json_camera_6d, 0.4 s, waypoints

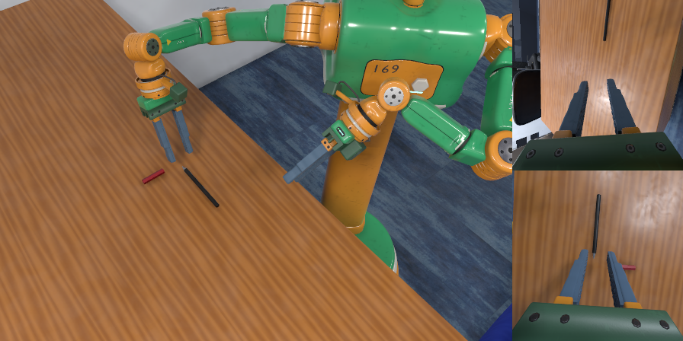R -158 -39 1095, 22 82 52, -79 46 -40, 30. L 71 10 975, -70 60 39, 44 -6 89, 30. Camera 894, 2 -63 -78
{"right": {"position": [-0.158, -0.039, 1.095], "rotation": [0.574, 0.325, -0.751, -0.789, 0.464, -0.403], "gripper": 0.030}, "left": {"position": [0.071, 0.010, 0.975], "rotation": [-0.562, -0.795, 0.226, 0.445, -0.060, 0.894], "gripper": 0.030}}

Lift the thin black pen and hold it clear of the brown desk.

{"right": {"position": [-0.154, -0.033, 1.100], "rotation": [0.574, 0.325, -0.751, -0.789, 0.464, -0.402], "gripper": 0.030}, "left": {"position": [0.071, 0.010, 0.975], "rotation": [-0.562, -0.795, 0.226, 0.444, -0.060, 0.894], "gripper": 0.030}}
